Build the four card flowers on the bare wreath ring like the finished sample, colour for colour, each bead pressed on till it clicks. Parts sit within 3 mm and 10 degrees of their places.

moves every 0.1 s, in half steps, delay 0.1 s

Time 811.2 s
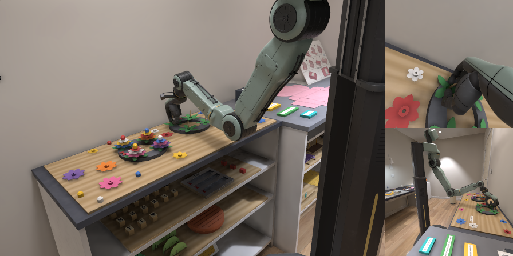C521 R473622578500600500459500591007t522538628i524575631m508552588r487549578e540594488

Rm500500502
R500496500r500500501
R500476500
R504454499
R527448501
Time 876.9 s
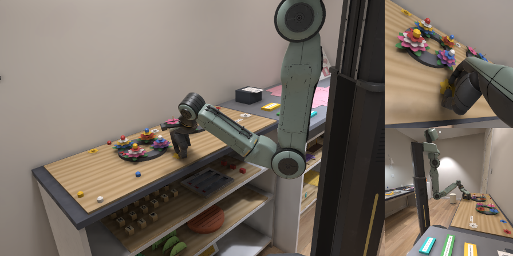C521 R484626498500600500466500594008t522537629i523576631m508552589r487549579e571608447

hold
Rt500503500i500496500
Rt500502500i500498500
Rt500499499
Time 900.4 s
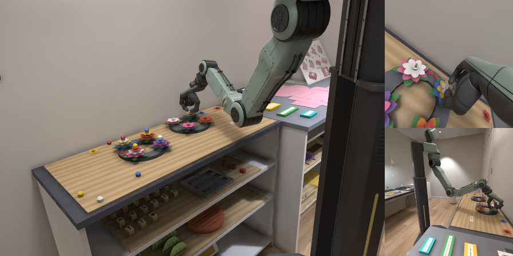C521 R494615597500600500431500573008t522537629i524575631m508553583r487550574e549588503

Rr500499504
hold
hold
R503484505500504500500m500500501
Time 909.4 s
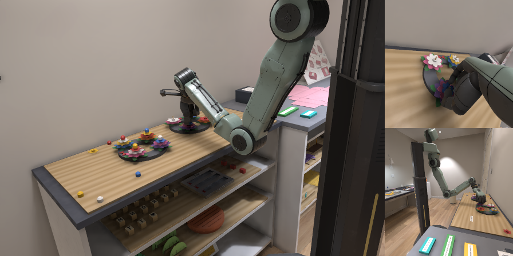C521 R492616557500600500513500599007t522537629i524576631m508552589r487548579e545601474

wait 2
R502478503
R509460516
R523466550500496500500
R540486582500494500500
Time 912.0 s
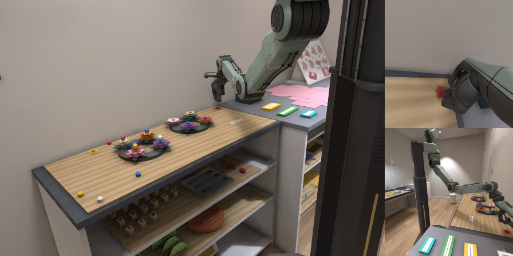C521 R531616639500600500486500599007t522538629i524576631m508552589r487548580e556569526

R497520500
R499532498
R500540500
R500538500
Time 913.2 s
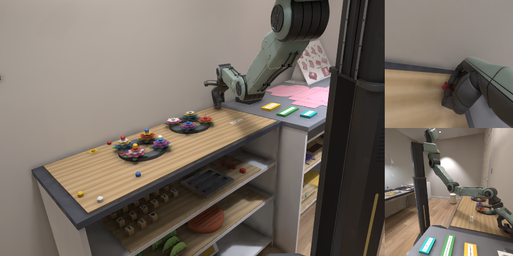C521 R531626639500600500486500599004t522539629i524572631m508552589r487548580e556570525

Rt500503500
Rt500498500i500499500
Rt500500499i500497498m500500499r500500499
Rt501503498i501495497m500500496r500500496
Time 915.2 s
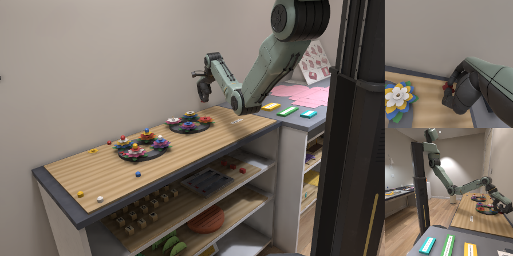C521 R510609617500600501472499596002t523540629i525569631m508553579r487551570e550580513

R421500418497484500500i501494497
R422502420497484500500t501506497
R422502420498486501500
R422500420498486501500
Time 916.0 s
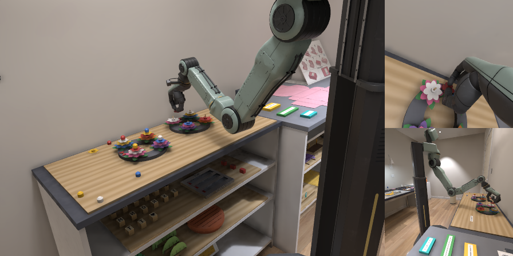C521 R477609582500600501452499588002t522540629i525569631m508554576r487551568e539590495

R478504476
Rt500504498i500496498m500500499r500501499
Rt500503499i500497499m500500501r499500500
Rm500499503r500499502
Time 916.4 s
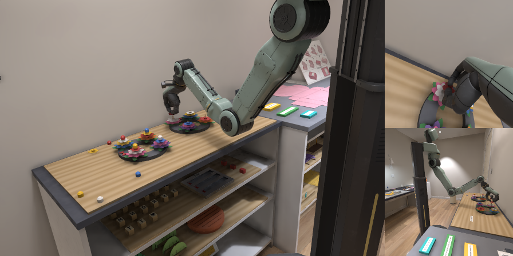C521 R473610577500600500451500587002t522540629i524569631m508554576r487552568e538591492

Rm500499504r500498503
R500504500500498500500r500499503
R500506500
R500508500500498500500m500500502r500500502
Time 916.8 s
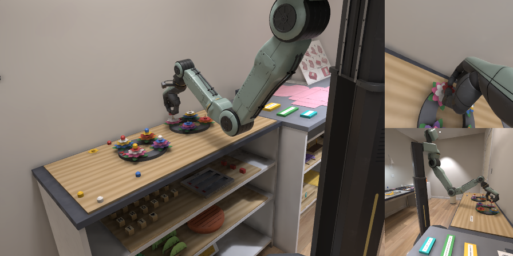C521 R473610578500600500450500587002t522540629i524569631m508553580r486550571e538591492

R500508500
R500510500
R500510500m500500501
R500508500
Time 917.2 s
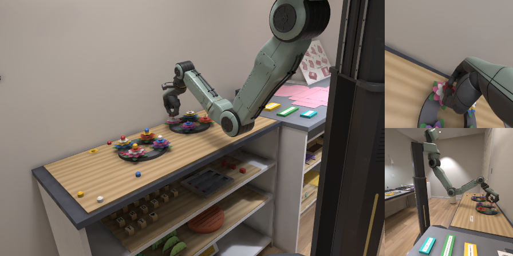C521 R473612578500600500450500586002t522540629i524569631m508553581r486550572e538592492

R500508500
R500508500
R500508500
R502510499
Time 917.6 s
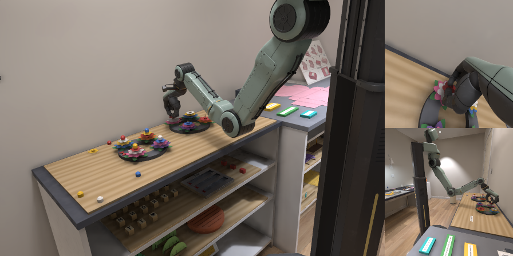C521 R473614578500600500450500586002t522540629i524569631m508553582r486550572e539592491

R502510499t500502499
R500506500t500501499i500499499
Rt500499500i500501500
hold
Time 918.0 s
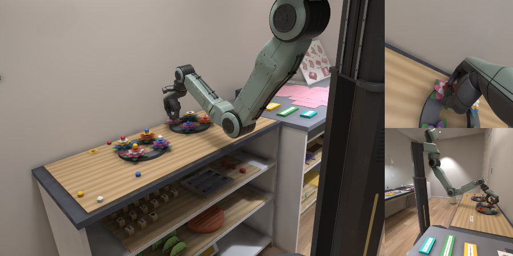C521 R473616578500600500450500586002t522540629i524569631m508553582r486550572e539593491

Rt500499500i500501500
Rt500496500i499505500m500500503r500499503
Ri499506500m500499504r500499505
Rt500498500m500499504r500499505
Rt500501500m500499504r500499504
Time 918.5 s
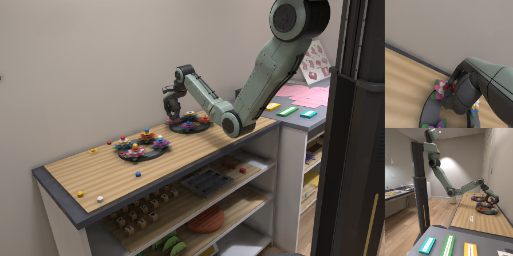C521 R473616578500600500450500586007t522537629i524574631m508553585r486549575e539593491

Rt500501500i500500499m500500503
hold
Rm500501501
Rm500501501
R499498498
R494486495
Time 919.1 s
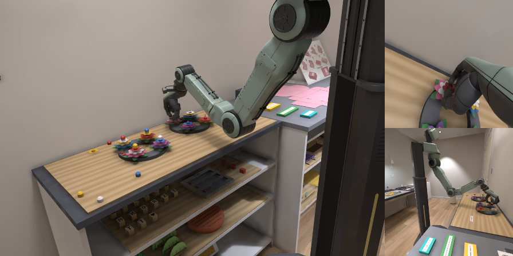C521 R473616578500600500450500586007t522537629i524575630m508552589r486548579e539593491

R485472489500502500500
R462476470500506503500
R436488450499512506500
R420496438499514506500
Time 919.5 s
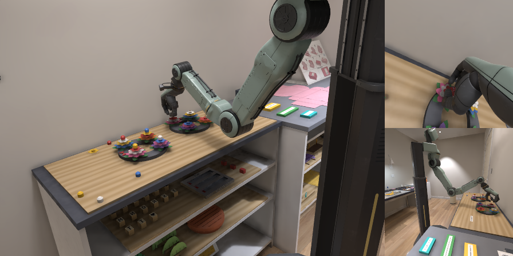C521 R470612576499600500451500587008t522537629i524575630m508553589r486548579e537592490

R418498438499514506500
R418498438497516507500
R420498438497516507500
R420500438497516507500
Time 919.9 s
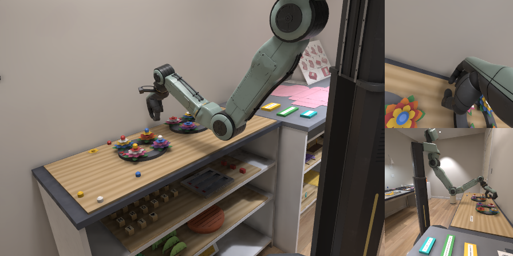C521 R451611561494600499462499593008t522537629i524575630m508553589r486548579e528591484

R420500438497516507500
R418500438499516508500
R419500437499518508500
R420500438499518508500
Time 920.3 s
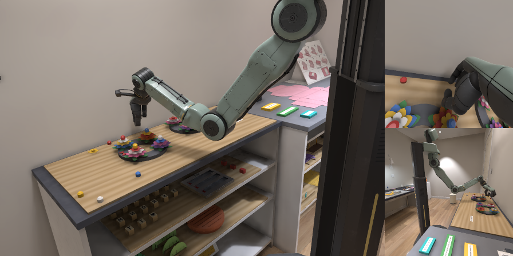C521 R432611547489599499474498597008t522537629i524575630m508553589r486548579e519588478

R420500438497516507500
R419500440497516507500
R419500440499516508500
R420504438499514508500
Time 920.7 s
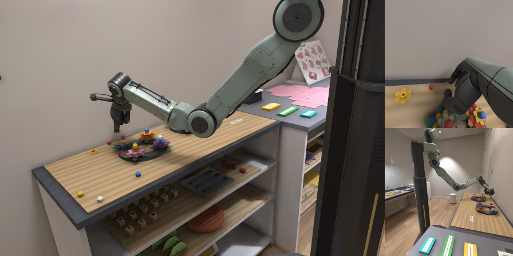C521 R414611533483599499488499599008t522537629i524575630m508553589r486548579e508581473

R423510439497512507500
R438520450499510506500
R460528467501508504500
R481522484500504503500
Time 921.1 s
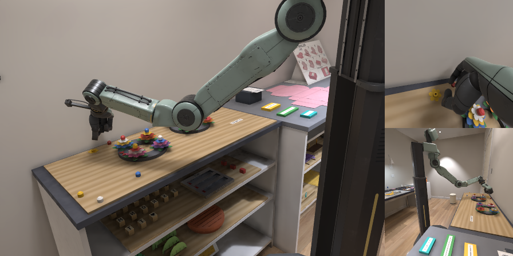C521 R398614521479598500498500600008t522537629i524575630m508553589r486548579e497573468

hold
hold
hold
hold
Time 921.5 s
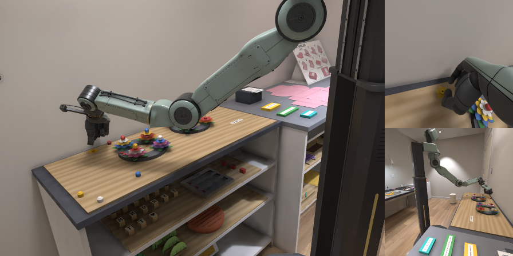C521 R395616519477597500499500600008t522537629i524575630m508553589r486548579e495571466

R491514501
R484528501
R488536501
R496538501
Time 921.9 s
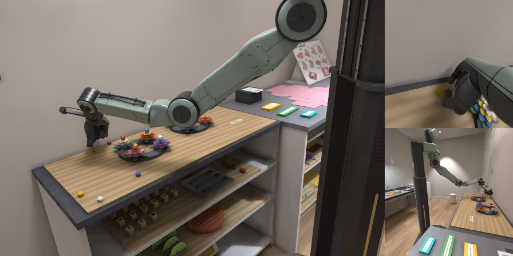C521 R394620519478597500499500600008t522537629i524575630m508553589r486548579e494570467

R500530500
R500516500
R500506500
hold
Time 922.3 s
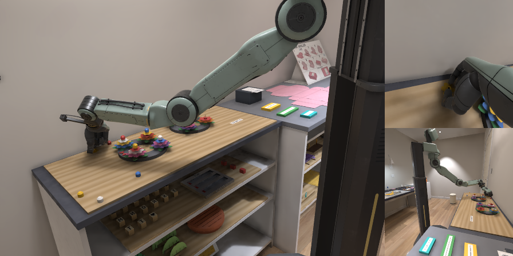C521 R393626519477597500499500600008t522537629i524575630m508553589r486548579e494569467

Rt500501500i500498500
Rt500504500i500495500
hold
Rt500504500i500496500
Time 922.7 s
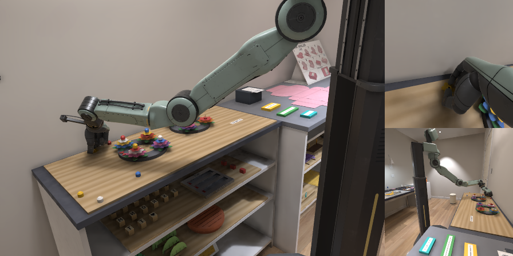C521 R393626519477597500499500600004t522540629i524572631m508553589r486548579e494569467

Rt500503500
Rt500499500i500499500
Rt500500499i500498499
Rt501502498i501496498m500500497r500501497
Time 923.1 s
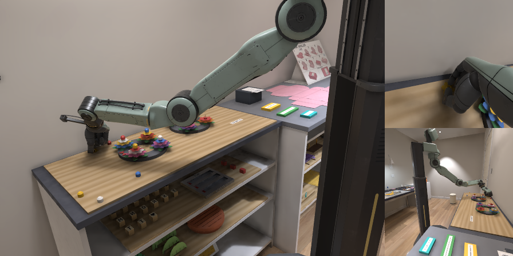C521 R393626519477597500499500600001t522541629i524570631m508553589r486548579e494569467

Rt501505497i501494497m500500496r500500496
Rm500500496
Rm500500496r500500497
Rm500500496r500500497
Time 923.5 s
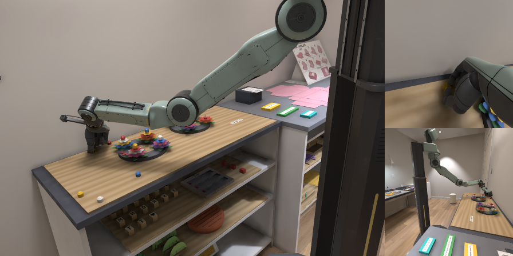C521 R393626519477597500499500600001t523541629i524569630m508553585r486548575e494569467

Rm500500496r500501497
R500498500m500500496r500501497
R500484500
R504464502m500500497r500501497
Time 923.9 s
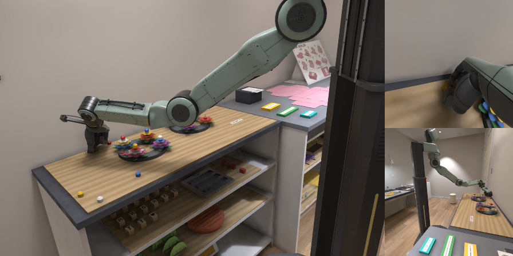C521 R393626519478597500499500600002t523541629i524569630m508553580r486549571e494569467

R519448509500496500500m500501497r500501497
R535438515500494500500
R550440523500492500500m500501498r500501498
R567454534499490498500
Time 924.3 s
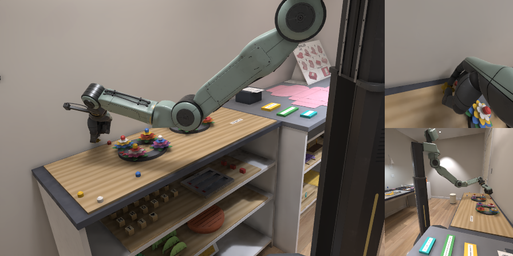C521 R398614521477597499496500600002t523541629i524569630m508554577r486550568e497573467

R579468540499490498500
R590478545500490500500
R596488547500488500500
R600496549499486498500
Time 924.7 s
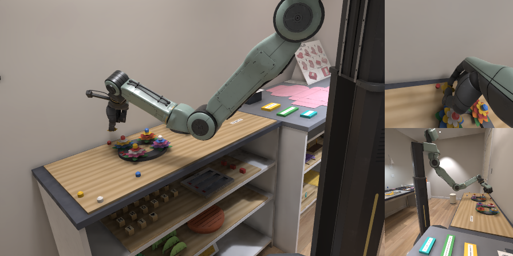C521 R416607530477597498488500599002t523541629i524569630m508554576r486551567e509583471

R600500549499486498500
R602500548499488498500
R601500547500488500500
R599500548500488500500
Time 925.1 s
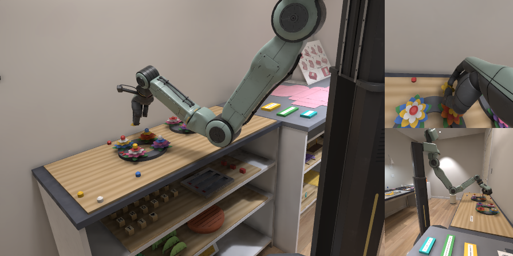C521 R439606541478597495478500598002t523541629i524569630m508554576r486551567e524592475

R598500549499488498500
R598500549500486497500
R599502548502486499500
R599502548500488500500
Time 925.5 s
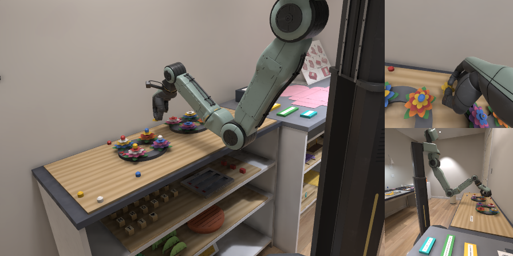C521 R461607551479597493468500595002t523541629i524569630m508554576r486551567e538597477

R599500548500488500500
R599500548499488498500
R599500548499488498500
R599500548500488500500
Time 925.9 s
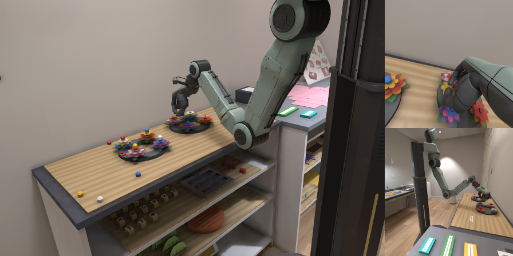C521 R483607562479597491459500591002t523541629i524569630m508554576r486551567e548600481

R599500548500490500500
R598504546499490498500
R589508543499492498500
R566514532502494499500
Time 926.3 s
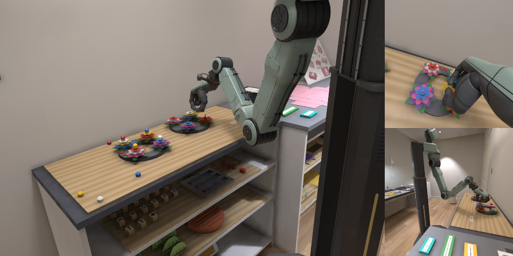C521 R504607572480597489452500588002t523541629i524569630m508554576r486551567e557600486

R541516520502496499500
R519510509
R504502502
R499500498500500500500
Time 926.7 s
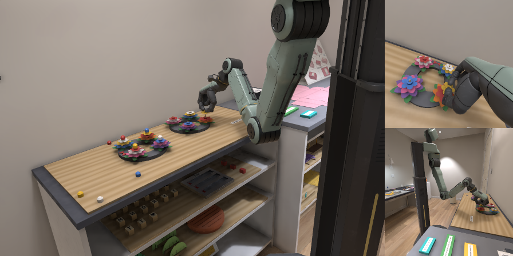C521 R512610576480597489449500586002t523541629i524569630m508554576r486551567e561599487

hold
hold
hold
R500504500
R500508500
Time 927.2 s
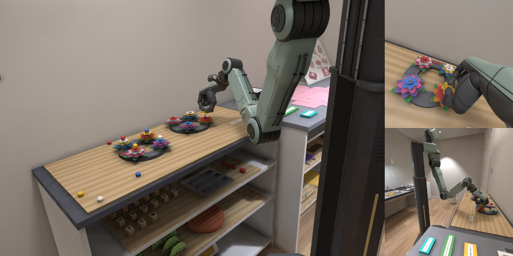C521 R512610576480597489449500586002t523541629i524569630m508554576r486551567e561599487

R500510500
R500510500
R500508500
R500508500
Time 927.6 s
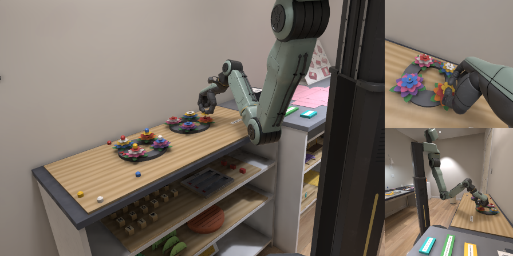C521 R512612576480597489449500586002t523541629i524569630m508554576r486551567e561600487

R500510500
R500510500
R499510498
R499508498
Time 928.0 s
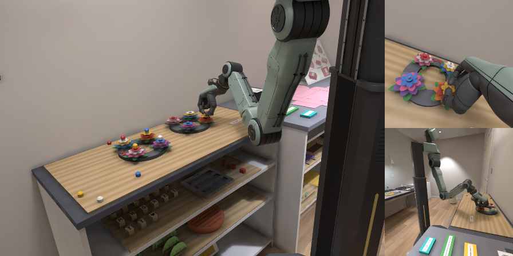C521 R512614576480597489449500586002t523541629i524569630m508554576r486551567e562600486

R500508500
R500508500t500504498i501496498
Rt500501500i500499500
Rt500499500i500501500
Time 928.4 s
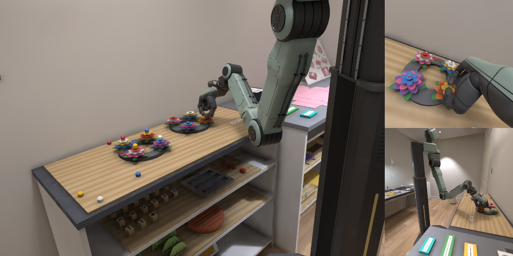C521 R512616576480597489449500586002t522541629i524569631m508554576r486551567e562600485

hold
Rt500498500i500502500
Rt500496500i499505500m500499506r500498505
Rt500498500m500499507r500499506
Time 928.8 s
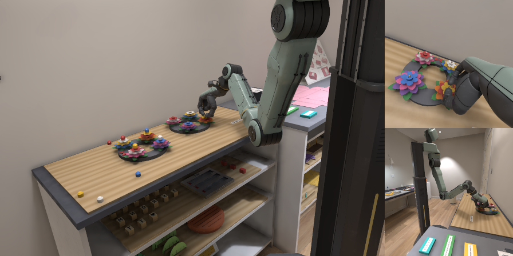C521 R512616576480597489449500586004t522539629i524571631m508554576r486551567e562601485

Rm500500507r500499506
Rm500500507r500499507
Rm500499506r500499506
Rm500499505
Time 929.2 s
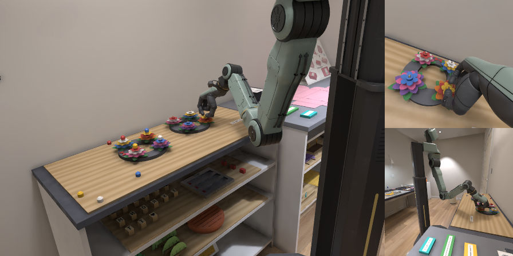C521 R512616576480597489449500586008t522538629i524575631m508553586r486549577e562601485

Rr500500502
hold
R499494498t500497500i500503500
R492472496500502500500
R476458490500506500500t500498500i500502500
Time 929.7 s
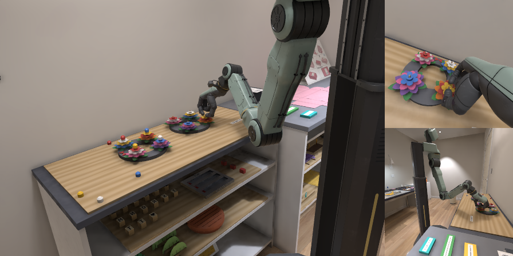C521 R512615576480597489449500586008t522537629i524576631m508552589r486549579e562600485

R442464477500512500500
R412478464501516502500
R400488458501520502500
R399494456501522502500
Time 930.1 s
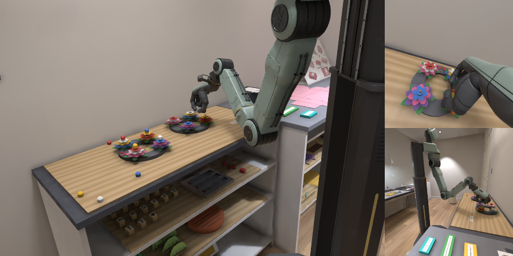C521 R503608572479597490455499589011t522535629i524578631m508552589r486549580e557600484

R400496458502522503500
R400498458502524503500
R400500458502524503500
R399500456502524503500
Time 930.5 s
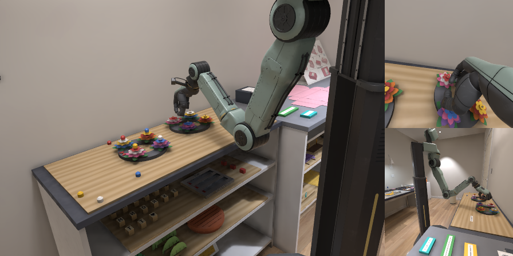C521 R478607562476597496474498596011t522535629i524578631m508552589r486549580e547600479

R400500458502524503500
R400498458502524503500
R400500458501526502500
R398500459501526502500
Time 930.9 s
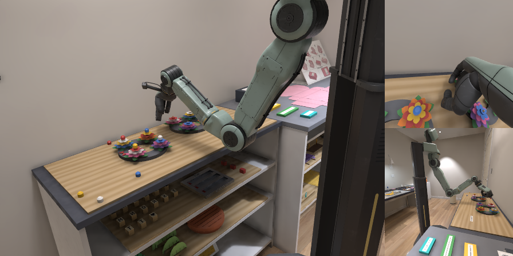C521 R456607553474597502492496600011t522535629i524578631m508552589r486549580e535597475

R398500459502524503500
R400500458502522503500
R400500458502522503500
R403506458502522503500
